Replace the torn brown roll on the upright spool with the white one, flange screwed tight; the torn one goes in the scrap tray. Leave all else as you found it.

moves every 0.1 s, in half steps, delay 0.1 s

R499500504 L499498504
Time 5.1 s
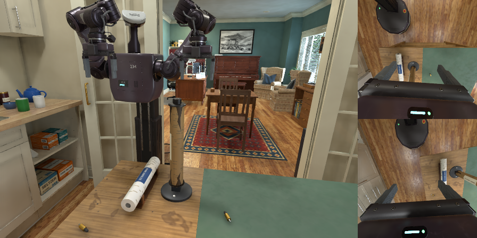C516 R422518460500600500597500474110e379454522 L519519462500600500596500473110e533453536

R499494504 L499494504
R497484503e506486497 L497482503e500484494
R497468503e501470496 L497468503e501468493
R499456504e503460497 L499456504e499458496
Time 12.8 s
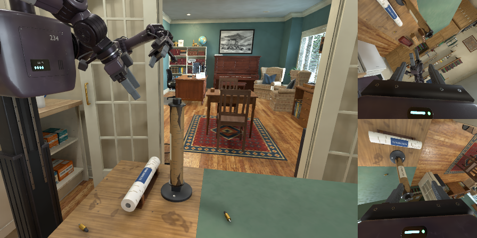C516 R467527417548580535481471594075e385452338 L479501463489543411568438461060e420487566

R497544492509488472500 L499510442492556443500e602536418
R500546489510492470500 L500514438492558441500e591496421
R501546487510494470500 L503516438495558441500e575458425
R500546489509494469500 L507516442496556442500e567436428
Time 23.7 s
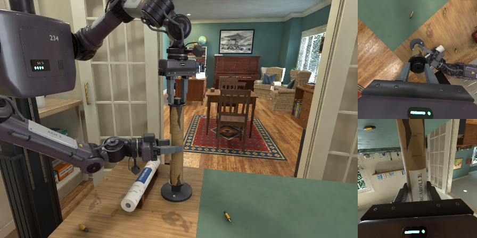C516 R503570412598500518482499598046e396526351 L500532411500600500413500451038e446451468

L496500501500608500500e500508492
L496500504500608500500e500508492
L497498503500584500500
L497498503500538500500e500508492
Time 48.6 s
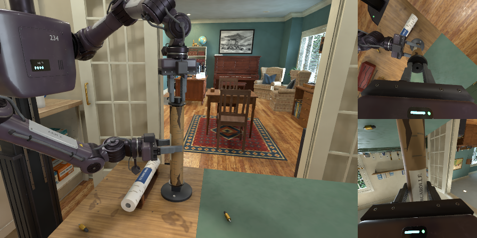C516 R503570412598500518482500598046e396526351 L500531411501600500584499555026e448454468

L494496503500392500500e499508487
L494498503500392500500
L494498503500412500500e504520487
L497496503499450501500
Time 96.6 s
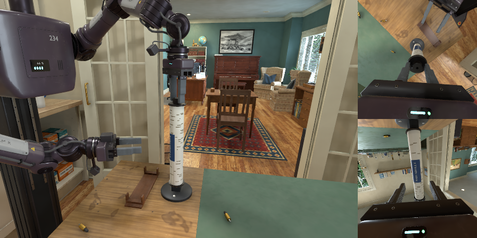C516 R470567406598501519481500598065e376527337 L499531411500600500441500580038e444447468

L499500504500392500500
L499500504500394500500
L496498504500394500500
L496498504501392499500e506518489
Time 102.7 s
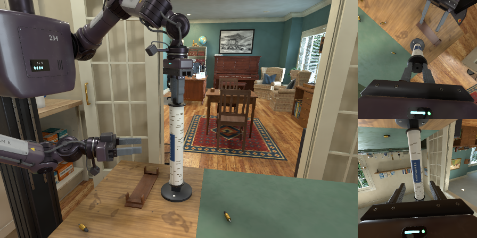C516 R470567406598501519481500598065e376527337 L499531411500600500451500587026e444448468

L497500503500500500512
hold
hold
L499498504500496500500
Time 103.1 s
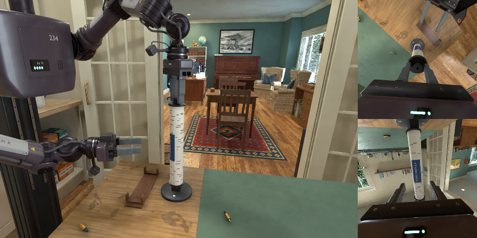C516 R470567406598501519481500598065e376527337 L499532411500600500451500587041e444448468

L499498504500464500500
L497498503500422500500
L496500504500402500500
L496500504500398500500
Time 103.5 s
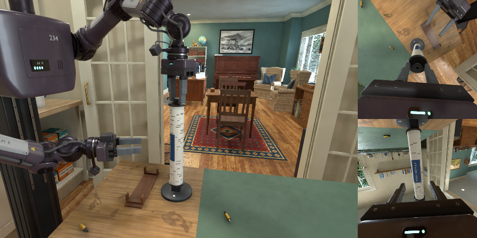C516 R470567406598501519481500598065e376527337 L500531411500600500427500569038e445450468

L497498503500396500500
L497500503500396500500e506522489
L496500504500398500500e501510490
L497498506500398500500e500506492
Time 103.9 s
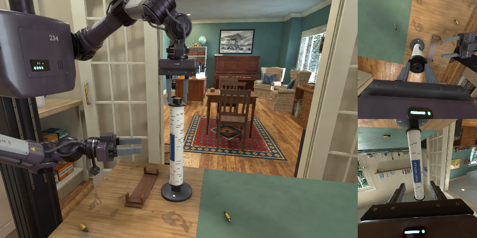C516 R470567406598501519481500598065e376527337 L500532411500600500400500496038e448454468

L497498506500398500500e500506492
L496500504500398500500e499506493
L497500503501396499500e497504492
L497498503501396499500e499508490
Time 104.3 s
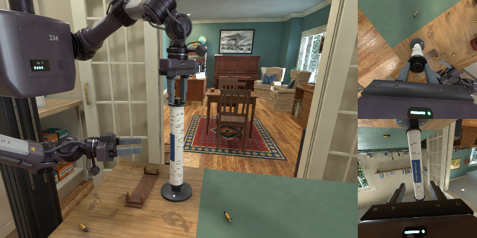C516 R470567406598501519481500598065e376527337 L499532411499600500441500419038e448454468

L497498503500396500500e499506493
L496500504500398500500e499504496
L497500506501398499500e500506494
L496500504500396500500e501508493
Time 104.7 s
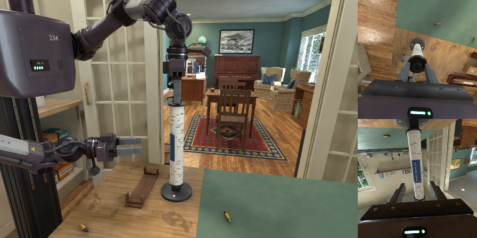C516 R470567406598501519481500598065e376527337 L499532411500600500516500401038e448454468

L497500503500396500500e499508496
L499500504500396500500e499508493
L496498504500398500500e499506493
L496498504500398500500e499504493
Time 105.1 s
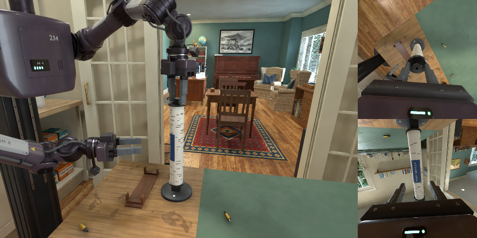C516 R470567406598501519481500598065e376527337 L500532411500600500576500435038e448454468

L496498504501396499500e499506490
L497498503500396500500e499506490
L497500503500396500500e497504492
L497500506500396500500e500506492
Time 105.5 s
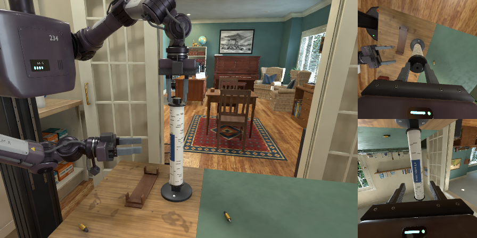C516 R470567406598501519481500598065e376527337 L499531411500600500600500510038e448454468

L496500504500398500500e500508492
L497500506500400500500e500506492
L499498504500432500500
L497500503500474500500
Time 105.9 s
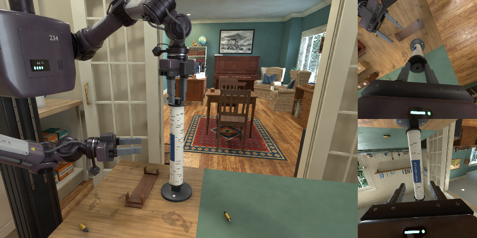C516 R470567406598501519481500598065e376527337 L499532411500600500563500577038e448454468

hold
hold
L497498506500500500484
hold
hold
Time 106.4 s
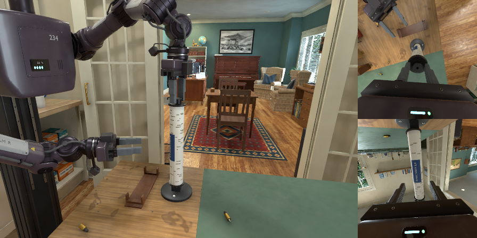C516 R470567406598501519481500598065e376527337 L500532411500600500554500584038e448455468

hold
L497500503499500499492
hold
L496500504500504500500
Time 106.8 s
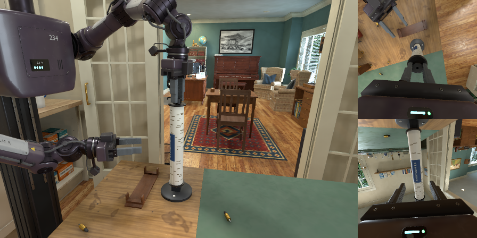C516 R470567406598501519481500598065e376527337 L500532411500600500554500584026e448455468

L497500503500538500504
L497500503500582500500
L496500504500604500500
L496500504500608500500
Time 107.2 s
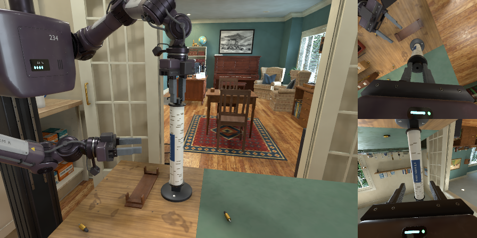C516 R470567406598501519481500598065e376527337 L500532411500600500583500555026e447452468

L496500504500608500500e496500493
L497500503500608500500e500510492
L499500504499608501500e500508492
L499500504499608501500e500506492
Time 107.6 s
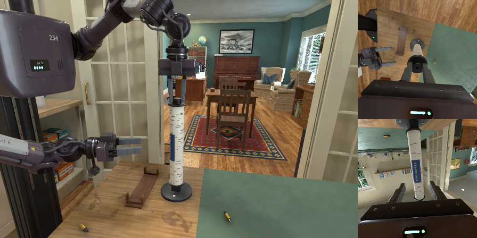C516 R470567406598501519481500598065e376527337 L499532411500600500599500485026e446451468

L496500504500608500500e501508490
L496500504500608500500e501508490
L496500504500608500500e500506492
L496500504500606500500e500508489
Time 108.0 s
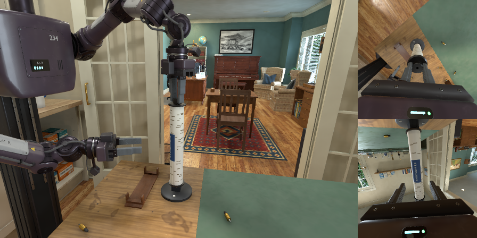C516 R470567406598501519481500598065e376527337 L499532411500600500546500411026e446451469

L499500504501608501500e497510486
L499500504501608501500e497508489
L496500504500608500500e500506489
L496500504500608500500e499506490
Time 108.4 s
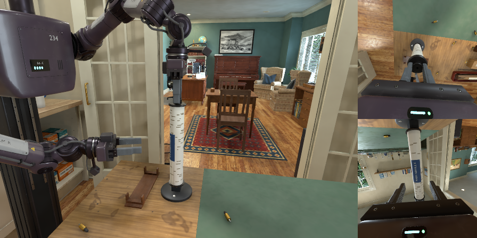C516 R470567406598501519481500598065e376527337 L500532411500600500475500403026e446451468

L497500506500608500500e499506490
L497500506500610500500e500506489
L499500504500610500500e500508489
L497500503500606500500e500508489
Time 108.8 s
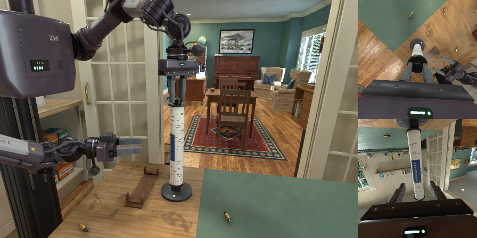C516 R470567406598501519481500598065e376527337 L499532411500600500411500454026e446451468

L497500503500592500500
L497500503500576500500e499506490
L496500504500568500500
L497500503500566500500e500508492
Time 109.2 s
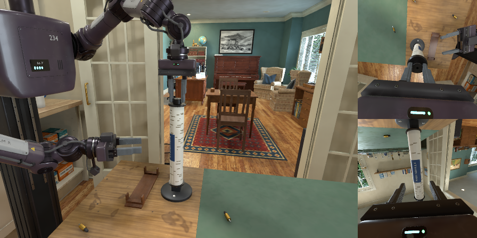C516 R470567406598501519481500598065e376527337 L499532411500600500403500523026e446451468

L499500504500566500500
L497500503500566500500
L496500504500566500500
L496500504500566500490
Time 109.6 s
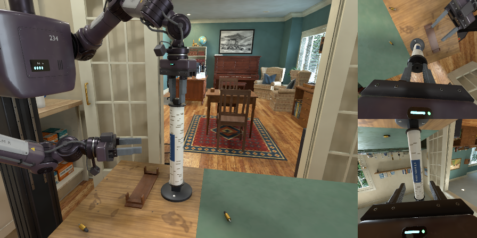C516 R470567406598501519481500598065e376527337 L500532411500600500426500567027e445449468

L497500503500544500500
L499500504500516500500
hold
L499500504500502500504
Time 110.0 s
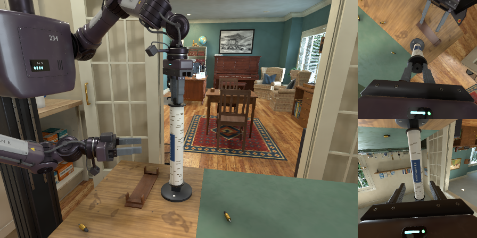C516 R470567406598501519481500598065e376527337 L499532411501600500451500587026e444447468

hold
hold
L497500503500500500524
hold
hold
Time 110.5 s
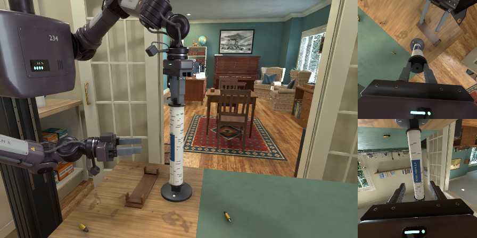C516 R470567406598501519481500598065e376527337 L499532411500600500451500587040e444447468

hold
L497490506
L499472504
L493458510
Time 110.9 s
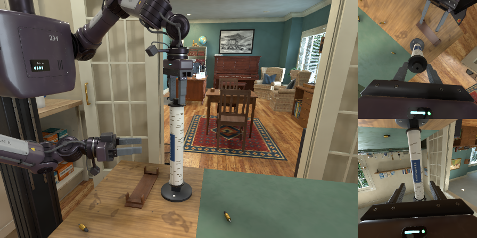C516 R470567406598501519481500598065e376527337 L499531411500600501451500587050e443446468

L476454527
L460462548
L449478565e504466575
L443494570e507474583
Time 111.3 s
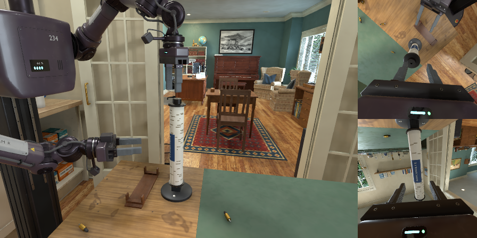C516 R470567406598501519481500598065e376527337 L494522418501600500451500587050e441437480

L446500570
L450500561
L460498545
L474498528
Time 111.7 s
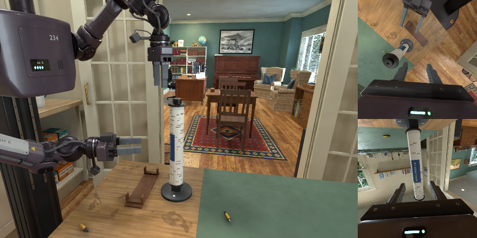C516 R470567406598501519481500598065e376527337 L483522431501600500451500587050e441433494

L487500513
hold
hold
hold
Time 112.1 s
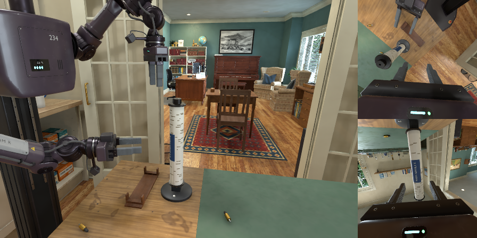C516 R470567406598501519481500598065e376527337 L480522434501600500451500587050e440433499

hold
hold
L499498501
hold
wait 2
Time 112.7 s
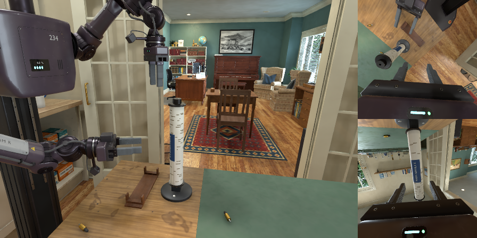C516 R470567406598501519481500598065e376527337 L480522434500600500451500587050e440433498

hold
hold
hold
hold
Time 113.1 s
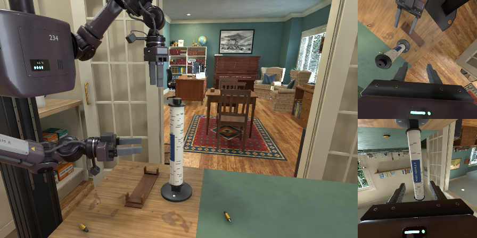C516 R470567406598501519481500598065e376527337 L480522434500600500451500587050e440433498

hold
hold
hold
hold
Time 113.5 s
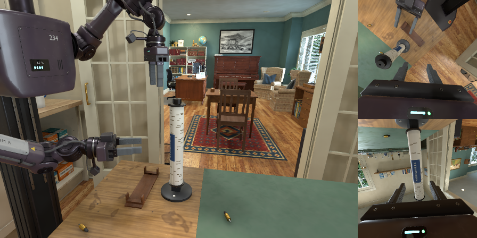C516 R470567406598501519481500598065e376527337 L480522434500600500451500587050e440433498

done
